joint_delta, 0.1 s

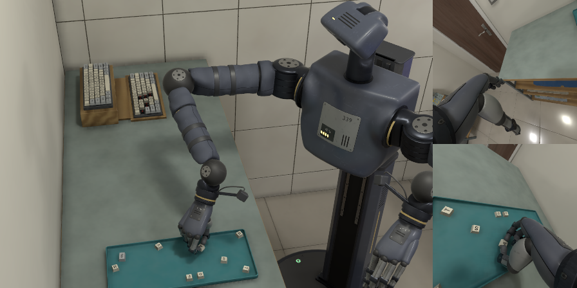R joints 94 42 -116 110 46 -51 76, 550 -136 15, 0 0 -100, 97 23 0, 4, tips 18 33 106, 18 59 108, 7 43 66, -10 40 59, -21 40 53. L joints 78 83 -57 125 76 -80 41, 460 351 223, 0 0 -100, -100 0 0, 96, tips 15 12 123, 21 -106 124, 4 -106 125, -13 -107 122, -28 -104 102. Torso joints 681. Base. Camera 1396 694 1284, -59 -54 -61, -68 74 1

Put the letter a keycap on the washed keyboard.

R529547500549508456530496t500506497i501493497m500500498r500500499l500500499 L502499501501501497501500 T499 B500500500
